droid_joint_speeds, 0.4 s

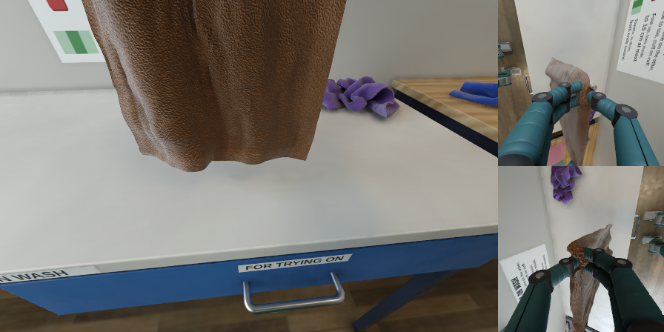R joints 122 59 -64 104 103 -102 -105, 420 -103 1268, 41 -1 -91, -91 -1 -41, 0, tips 0 -8 146, 12 6 146, -12 7 147. L joints 124 60 -67 104 -77 99 73, 426 107 1271, 43 0 -90, 90 -1 43, 0, tips 0 12 146, 12 -5 146, -12 -5 145. Torso joints 486. Base. Head -6 40. Camera 193 -8 1052, 76 -8 -64, -10 -100 0

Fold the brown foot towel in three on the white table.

[0.00, 0.00, 0.00, 0.00, 0.00, 0.00, 0.00, 1.00, 0.000, 0.000, 0.000, 0.000, 0.000, 0.000, 0.000, 0.000, 0.000, 0.00, 0.00, 0.00, 0.00, 0.00, 0.00, 0.00, 1.00, 0.000, 0.000, 0.000, 0.000, 0.000, 0.000, 0.000, 0.000, 0.000, 0.000, -0.067, 0.162, -0.004, 0.00, 0.00]
